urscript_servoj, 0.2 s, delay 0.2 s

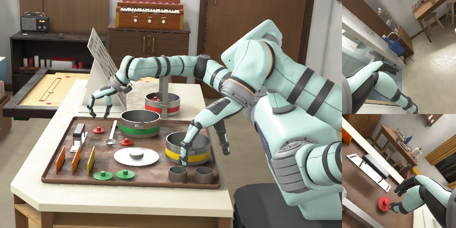R joints 101 85 -69 95 94 -74 66, 674 -333 69, 6 -1 -100, 100 -7 6, 26, tips 12 20 105, 20 59 105, 6 59 105. L joints 87 137 -29 116 144 -109 84, 386 429 267, 0 0 -100, -87 -50 0, 81, tips 13 10 103, 18 -89 104, 3 -90 105. Torso joints 83. Base. Camera 485 1281 640, -3 -94 -33, -100 2 5
servoj([1.7645, 1.4749, -1.2116, 1.6637, 1.6324, -1.2832, 1.1513]) # right
rq_move(173) # right
set_thumb([0.012, 0.020, 0.105]) # right
set_index([0.020, 0.059, 0.105]) # right
set_middle([0.006, 0.059, 0.105]) # right
servoj([1.5256, 2.3945, -0.4986, 2.0326, 2.5175, -1.9109, 1.4667]) # left
rq_move(0) # left
set_thumb([0.013, 0.010, 0.103]) # left
set_index([0.018, -0.089, 0.104]) # left
set_middle([0.003, -0.090, 0.105]) # left
set_torso([0.083])
set_base([0.000, 0.000, 0.0000])

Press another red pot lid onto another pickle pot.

servoj([1.7026, 1.4703, -1.2350, 1.6846, 1.5384, -1.1894, 1.1726]) # right
rq_move(176) # right
set_thumb([0.013, 0.023, 0.105]) # right
set_index([0.020, 0.057, 0.105]) # right
set_middle([0.006, 0.057, 0.105]) # right
servoj([1.5266, 2.3942, -0.5012, 2.0340, 2.5160, -1.9096, 1.4665]) # left
set_base([0.000, 0.000, 0.0001])
